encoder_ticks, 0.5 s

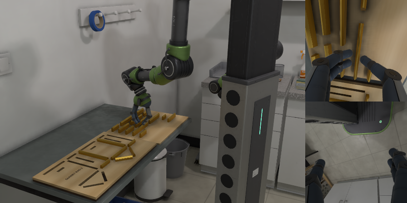R joints 0 -28 84 0 -112 0, 71 -221 804, -28 0 -96, 96 0 -28, 126, tips 0 -75 146, 12 74 147, -12 74 147. L joints -5 -5 83 15 -109 27, 372 175 859, 10 4 -99, -93 -35 -11, 16, tips 0 17 145, 12 -16 146, -12 -16 146. Torso joints 827. Base. Camera -803 1182 1484, 70 -64 -32, -68 -73 -1
2048,1729,3008,2048,768,2049,126,0,-75,146,12,74,147,-12,74,147,1991,1997,2996,2215,804,2350,16,0,17,145,12,-16,146,-12,-16,146,827,0,0,2048

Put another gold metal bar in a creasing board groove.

2048,1729,3008,2048,768,2049,126,0,-75,146,12,74,147,-12,74,147,1991,2013,2926,2211,857,2337,5,0,9,142,12,-9,144,-12,-10,144,827,0,0,2048
